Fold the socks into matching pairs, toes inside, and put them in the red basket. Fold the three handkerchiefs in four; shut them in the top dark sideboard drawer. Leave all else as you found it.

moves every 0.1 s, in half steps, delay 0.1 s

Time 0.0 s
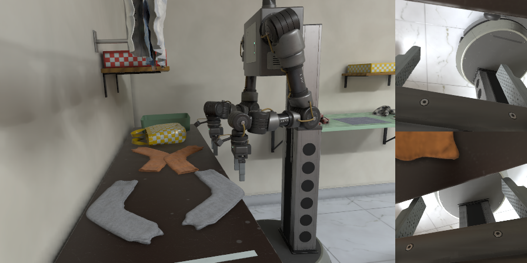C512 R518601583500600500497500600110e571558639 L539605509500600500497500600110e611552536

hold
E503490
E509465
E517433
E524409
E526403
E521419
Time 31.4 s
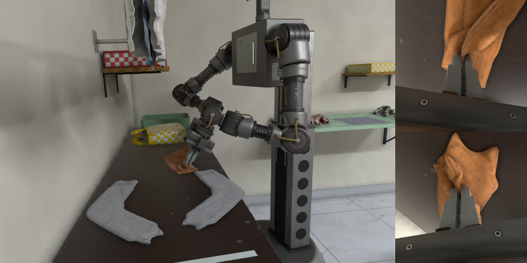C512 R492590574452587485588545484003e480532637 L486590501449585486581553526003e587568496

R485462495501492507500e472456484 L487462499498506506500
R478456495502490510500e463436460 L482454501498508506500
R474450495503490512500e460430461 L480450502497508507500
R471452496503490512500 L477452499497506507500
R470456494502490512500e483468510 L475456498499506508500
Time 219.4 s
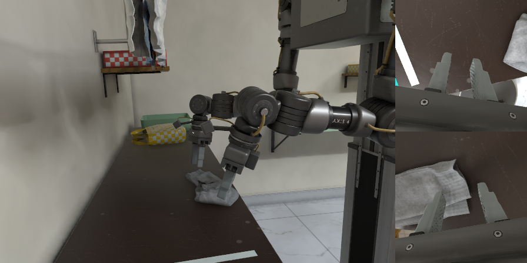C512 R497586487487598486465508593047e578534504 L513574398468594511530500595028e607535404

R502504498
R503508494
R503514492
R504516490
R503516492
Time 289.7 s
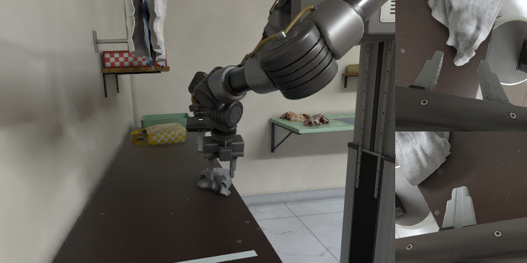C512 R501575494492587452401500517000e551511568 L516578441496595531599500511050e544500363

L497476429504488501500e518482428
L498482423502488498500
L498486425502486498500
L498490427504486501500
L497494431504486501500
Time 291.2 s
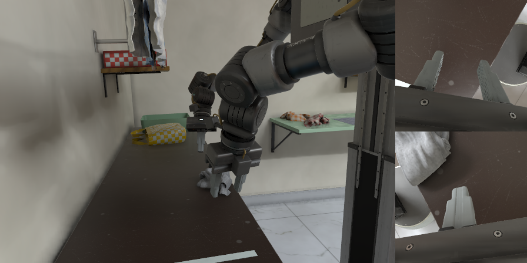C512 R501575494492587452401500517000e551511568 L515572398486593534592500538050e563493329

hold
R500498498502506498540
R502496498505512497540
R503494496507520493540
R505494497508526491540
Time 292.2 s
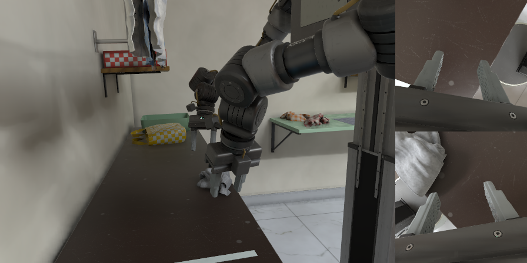C512 R503574492488593465412507547064e547510565 L515572398486593534592500538050e563493329

R510500485508530491500e468488487
R511500482506530491500e472488487
R512502478502530490500e476490488
R514502474499530492500e478492486
R517506468497530491500e481496483
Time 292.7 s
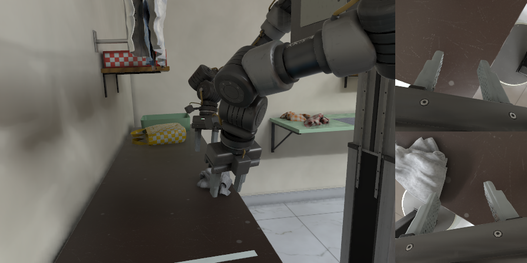C512 R505574488488595472426510567064e542508562 L515572398486593534592500538050e563493329

R516506464497530491500e481498477
R516508462499530492500e487506469
R516508464499530492500
R516510466499532492500
R515512470497532491500e494512473
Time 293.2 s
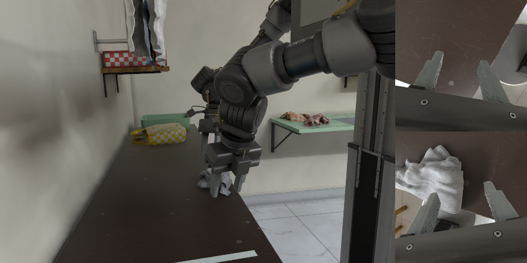C512 R510576478487596474450516585064e538510555 L515572398486593534592500538050e563493329

R512514474497532491500e488504476
R509518481499530492500e493504481
R507520485499528492500
R504520490499524494500
R503518492499520496500
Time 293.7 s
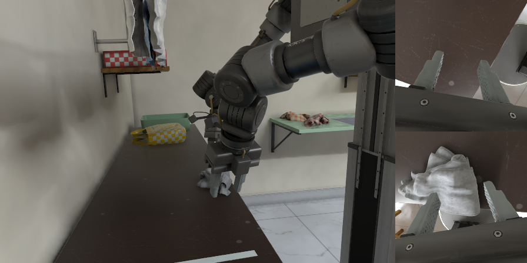C512 R512580474487596476472520594064e537511550 L515572398486593534592500538050e563493329

hold
hold
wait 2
R500504500
R500510500
R500516498502500500500
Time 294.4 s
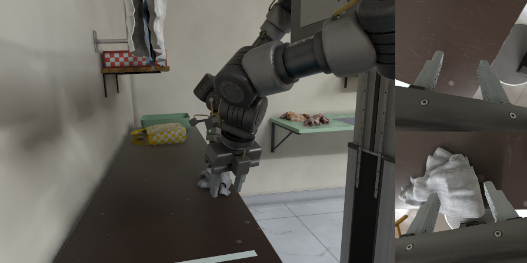C512 R512582473487596477478520596064e539513549 L515572398486593534592500538050e563493329

R500518498504502501500
R502520498
R502520498502500500500
R500518498502500500500
R500512498502500500500
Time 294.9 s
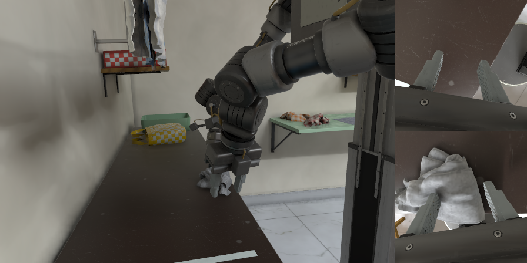C512 R512587473487597479479518596064e540515547 L515572398486593534592500538050e563493329

R500508498
hold
hold
hold
R502502500
R500506500
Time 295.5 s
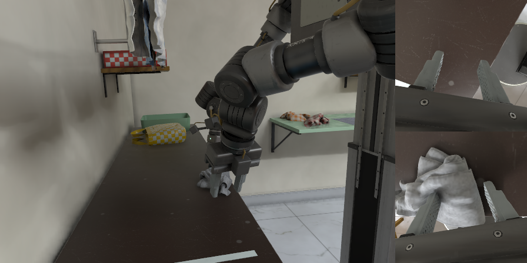C512 R512589472486597479479517596064e540515546 L515572398486593534592500538050e563493329

R500510502
R500512500
R500514500
R500514500
R500512500
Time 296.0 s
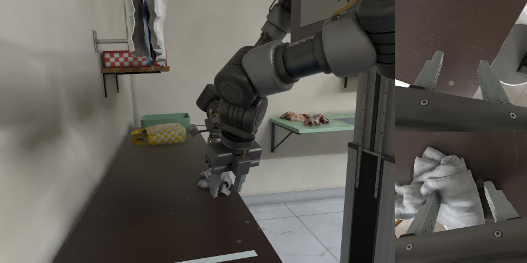C512 R512592472486597479479517596064e541516546 L515572398486593534592500538050e563493329

R502510500
hold
hold
hold
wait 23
R500504500504500501500
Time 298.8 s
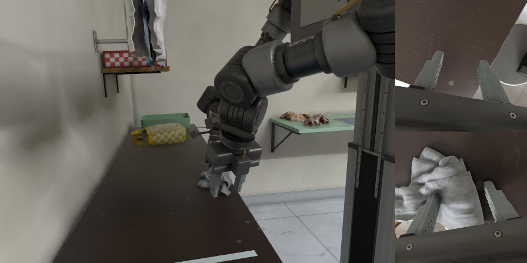C512 R512592472486597479479518596064e542516547 L515572398486593534592500538050e563493329

R500506500
R500506500504500501500
hold
R502504502
hold
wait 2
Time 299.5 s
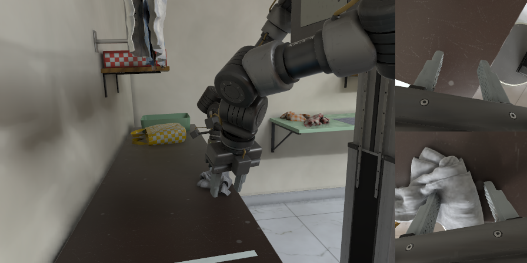C512 R512593472486597480479516596064e542516546 L515572398486593534592500538050e563493329

hold
R500504502502500498497
hold
R500504500502500500500
R500506502502500500497
R502506502
R499504504502500500497
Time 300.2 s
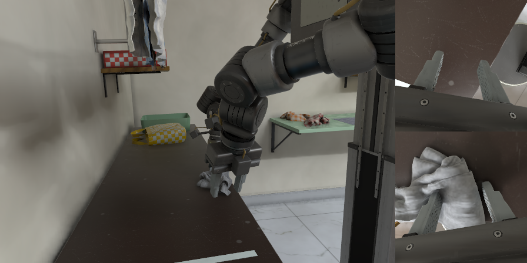C512 R512593472486597480479517596059e541516546 L515572398486593534592500538050e563493329

hold
R499506504502500500497
hold
R501506504502500500497
hold
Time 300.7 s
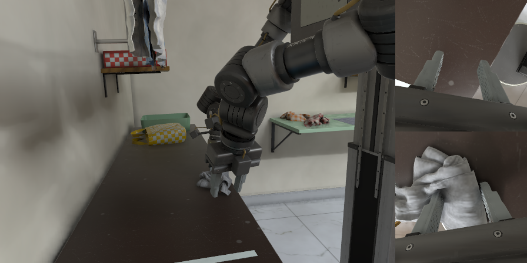C512 R512593472486597480479517596053e542516546 L515572398486593534592500538050e563493329

R499506504504500501497
hold
R499506504502500498497
hold
R499506506502502500497
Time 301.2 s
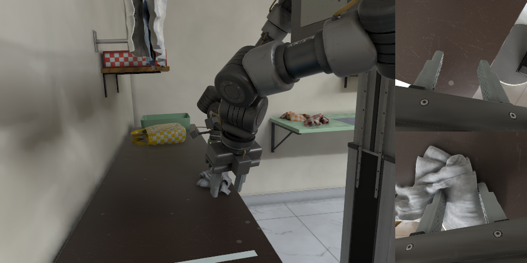C512 R512592472486597480479517596046e541516546 L515572398486593534592500538050e563493329

hold
R501506504504500501497
hold
R499508504502500500497
hold
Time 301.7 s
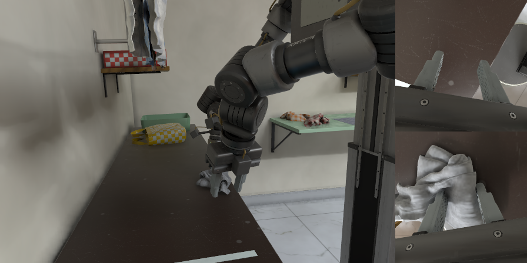C512 R512592472486597481479516596039e542516546 L515572398486593534592500538050e563493329

R501506504502500498497
hold
R499508504502500500497
hold
R499508506502500500497
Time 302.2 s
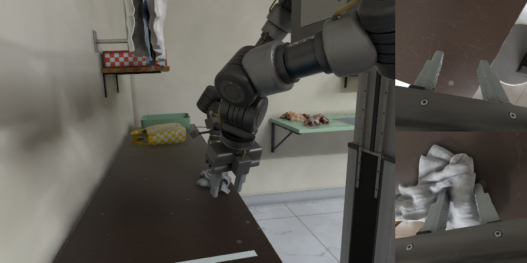C512 R512592472486597480479517596035e541516546 L515572398486593534592500538050e563493329

hold
R499508506504500499497
hold
R499508504502500500497
hold
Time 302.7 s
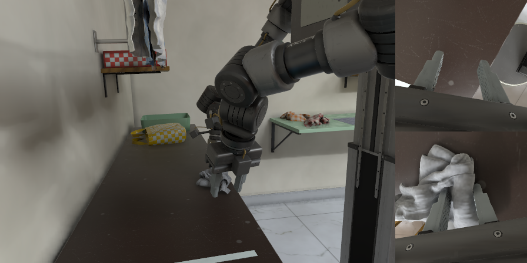C512 R512592472486597481479516596032e541516545 L515572398486593534592500538050e563493329

hold
hold
R501508504504502501497
hold
hold
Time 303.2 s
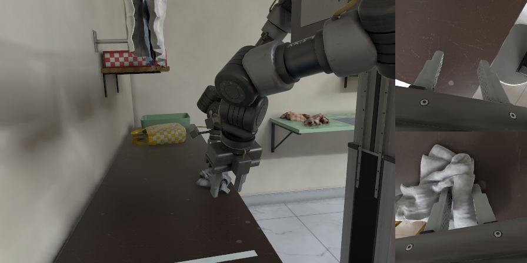C512 R512592472486597480479517596030e542516546 L515572398486593534592500538050e563493329

R499508504502500498500
R499508504502500498492
hold
R501510506502500500492
hold
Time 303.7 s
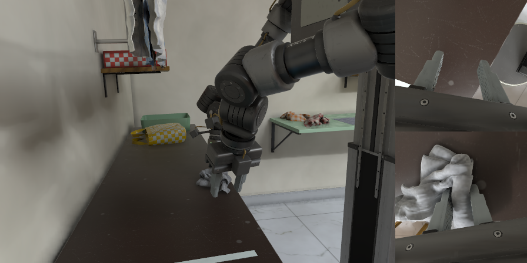C512 R512592472486597481480516597020e541516545 L515572398486593534592500538050e563493329

R501510504502500498492
R501510504502500498500
hold
hold
R501512504502500500493
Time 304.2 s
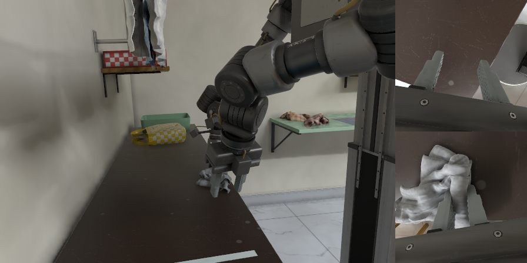C512 R512592472486597481479516597017e541516545 L515572398486593534592500538050e563493329

hold
hold
hold
R501512504502500498493
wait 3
R499506504502500498494
R498498502
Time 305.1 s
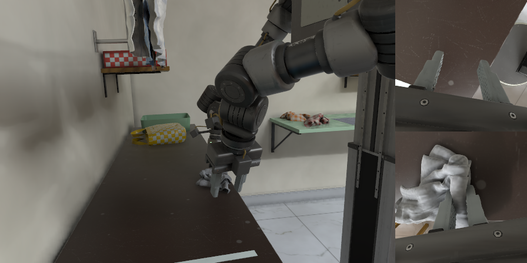C512 R512592472486597480480516597015e541516545 L515572398486593534592500538050e563493329

R496488497
R495478493502500500500
R495470491502500502492e482490489
R496466489502500502500
R496466489503500505496
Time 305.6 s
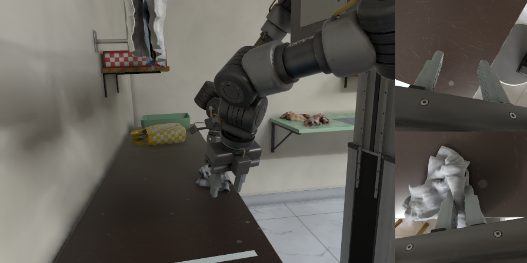C512 R511588471486597482480515597011e539515544 L515572398486593534592500538050e563493329

R494466489505500505500e473484479 L500500500
R496468489505502505496e463476480
R494466487505502505500e457470479
R496468485505502507500e457470475
R496468487505500507500e458468473
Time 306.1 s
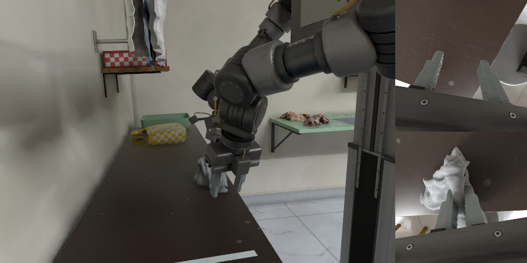C512 R510579468481597485480511597011e532511539 L515572398486593534592500538050e563493329

R498474489505500505500e463472476
R497480491504500503500e473478479
Re486488488
hold
hold
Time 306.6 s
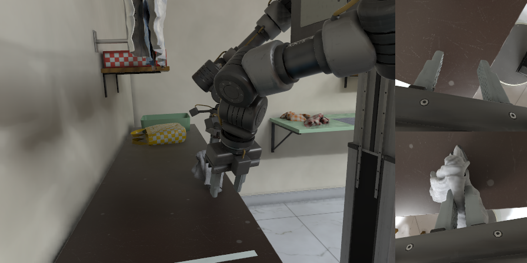C512 R509574466478597489480507598011e524505534 L515572398486593534592500538050e563493329

hold
hold
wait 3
R500488500498494500500
R500476500496488501500e485478516
R498460502493478503500e473460530
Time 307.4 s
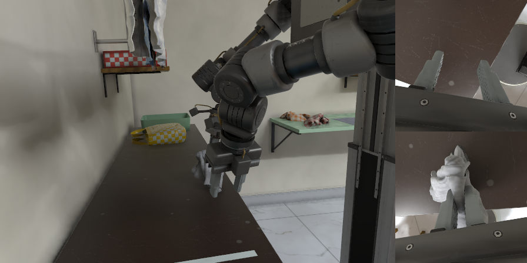C512 R509573466478597488479507597011e524505534 L515572398486593534592500538050e563493329

R497450506491472503500e469448542
R496444512490468500500e472442550
R495444515490466500500e475438555
R497446518490466500500e480440558
R499448520489470502500e493452554
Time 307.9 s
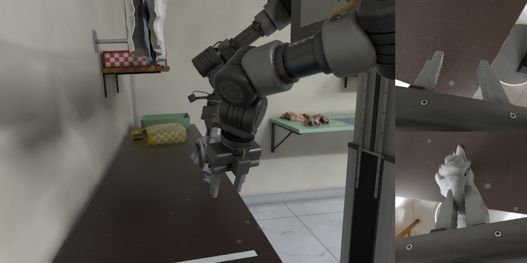C512 R508560468480595475454513588011e516489547 L515572398486593534592500538050e563493329

R498450524493478503500e500464553
R495450530495488505500e501464545
R494452536497496508500e495450544
R493454541499500508500e495446546
R494454550499500508500e506452552
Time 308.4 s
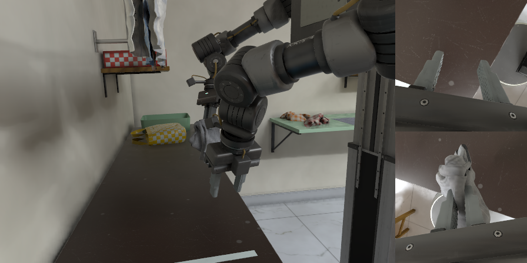C512 R507549474481593468443515581011e516481557 L515572398486593534592500538050e563493329

R493454554499500508500
R494454562498500510500
R493456568498500510500
R494458574497502508500
R491458578497502508500
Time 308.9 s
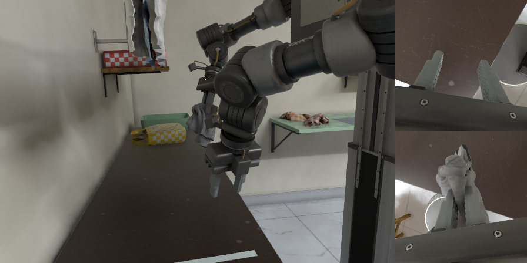C512 R505536490473590467442512581011e523469576 L515572398486593534592500538050e563493329

R492460584499500508500
R492460588498500510500
R494460596498502510500
R494462596498502510500
R495468582499500508500
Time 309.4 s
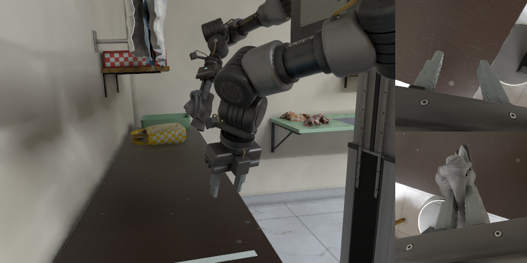C512 R504527510466588466443509582011e538461593 L515572398486593534592500538050e563493329

R496478560
R497488534500500502500
hold
R498500500
hold
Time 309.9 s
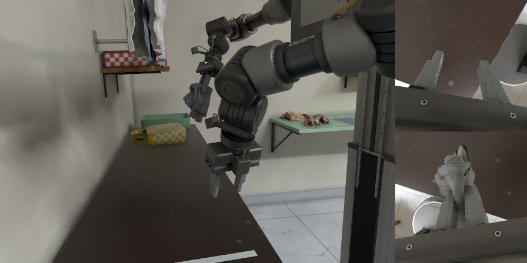C512 R503522523463586466443508582011e551454603 L515572398486593534592500538050e563493329

hold
hold
hold
hold
hold
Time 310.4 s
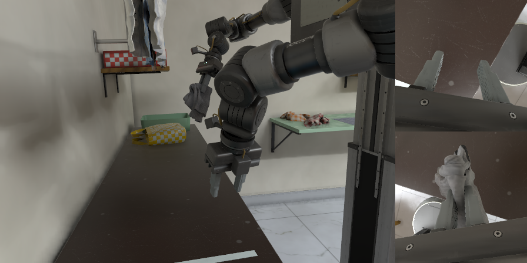C512 R503522523463586466443508582011e551454603 L515572398486593534592500538050e563493329

E495498
E474489
E442477
E410464
E392457
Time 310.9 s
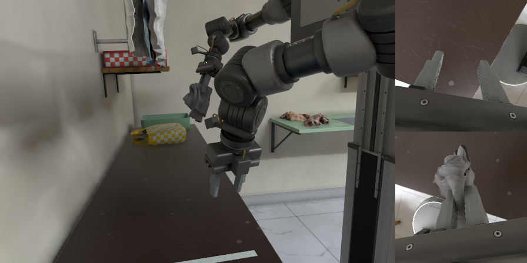C512 R503522523463586466443508582011e551454603 L515572398486593534592500538050e563493329

E394457
E415466
hold
hold
hold
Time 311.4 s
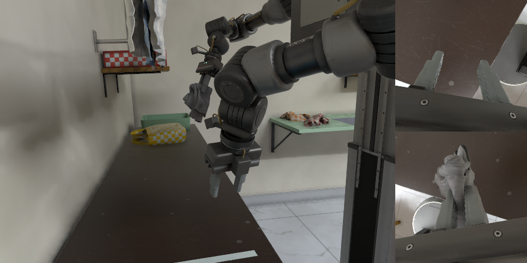C512 R503522523463586466443508582011e551454603 L515572398486593534592500538050e563493329

hold
hold
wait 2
R501490515499500503500
R501476535500502504500
R503462556498504505500
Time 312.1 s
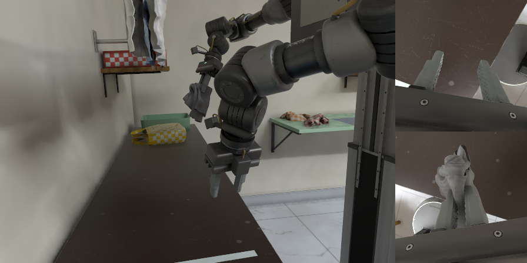C512 R503521525462586466443507582011e555452605 L515572398486593534592500538050e563493329

R502450570499506507500
R501444577498508510500
R498440574498508510500
R496440571499508507500
R494438567499508507500
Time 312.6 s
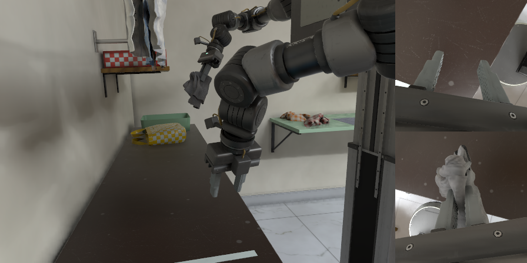C512 R503509542454583467448505585011e575440612 L515572398486593534592500538050e563493329

R493440563500508509500
R493438559500508509500
R494436556500508509500
R494436552497508508500e549486501
R494436547497510508500
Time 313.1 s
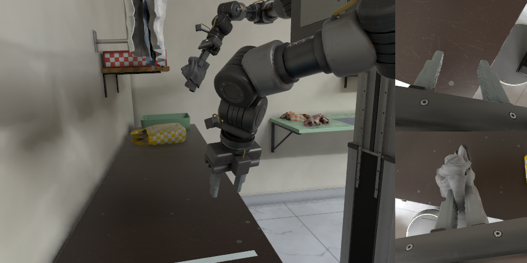C512 R501493557447579470454502589011e589433613 L515572398486593534592500538050e563493329

R492434544500510509500
R492434539500508509500
R492432535500508509500
R491430528499506507500
R488424526499506507500
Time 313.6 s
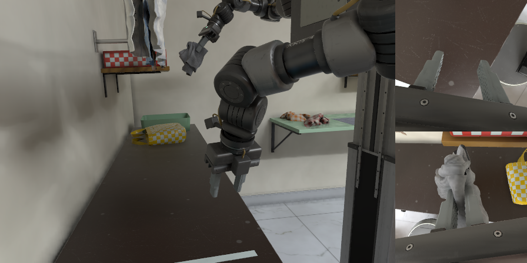C512 R500477567439575474461500592011e597430613 L515572398486593534592500538050e563493329

R480414523497504508500
R471408518497504508500
R461404516497504508500
R457412512498504505500e433504499
R458430509498504505500e436500495
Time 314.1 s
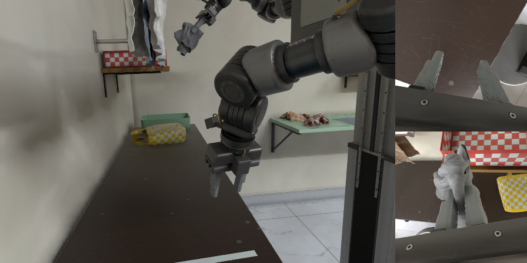C512 R494457572434571474463500593011e592431613 L515572398486593534592500538050e563493329

R464454504e445504496
R468462502500502504500e443512492
R473472504498504505500e469500495
R472482502e508454494
R468486498501504502500e523428493
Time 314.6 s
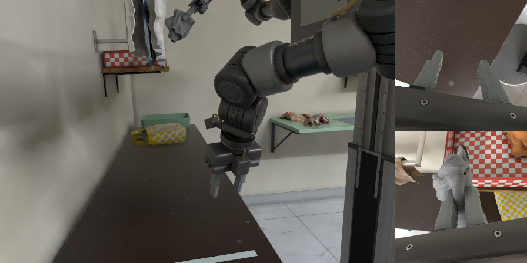C512 R485444573431568475466501594011e579429612 L515572398486593534592500538050e563493329

R465490492e509424487
R450492488502504499500e490420478
R434496487501508497500
R419500484502508495500
R411502481501508493500
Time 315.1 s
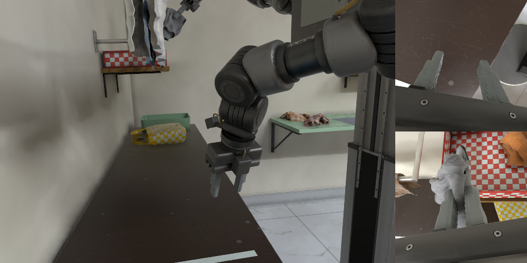C512 R475443572432569478469500595011e578412607 L515572398486593534592500538050e563493329

R410502479502508495500
R414500477502508495500
R421502478503510492500
R428510479505510487500
R433528477505514482500
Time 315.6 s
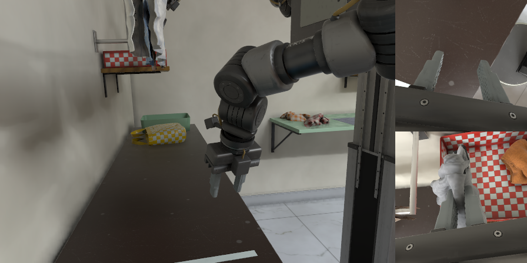C512 R453444567435574484476501597011e560393593 L515572398486593534592500538050e563493329

R439542474505514478500
R453544476504512480500
R467536482502510486500
R485520492
hold
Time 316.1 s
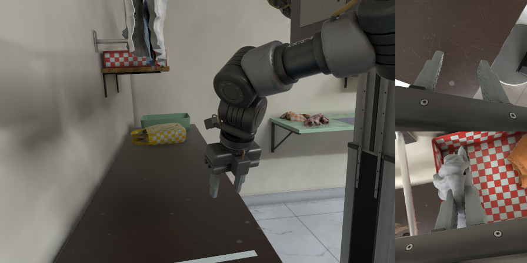C512 R440453561447584492486500599011e540388576 L515573398486593534592500538050e563493329

hold
hold
hold
R499500498502502499500
hold
